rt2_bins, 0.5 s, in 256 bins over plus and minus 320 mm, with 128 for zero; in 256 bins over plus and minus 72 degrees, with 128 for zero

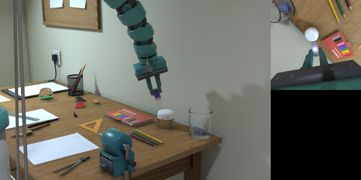R 193 -794 136, 11 -35 -93, 46 85 -26, 19. Camera -767 51 454, 77 -60 -24, -62 -79 -2

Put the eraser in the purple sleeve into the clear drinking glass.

0 84 115 131 139 107 72 219
